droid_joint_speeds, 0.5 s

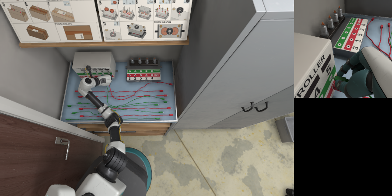R joints 37 29 72 -28 -106 130, 472 -605 998, 36 -49 -79, -81 -59 0, 0, tips 16 37 124, 20 58 126, 7 45 63, -10 43 56, -22 42 51. Torso joints 354. Base. Camera -114 -293 2094, 20 -28 -94, -83 -56 -1

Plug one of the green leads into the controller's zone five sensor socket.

[0.05, 0.00, -0.09, -0.01, 0.05, 0.00, 1.00, 0.004, 0.027, -0.018, 0.006, -0.027, -0.021, 0.000, 0.000, 0.000, 0.000, 0.000, 0.000, 0.000, 0.000, 0.000, 0.000, 0.000, 0.000, 0.000]
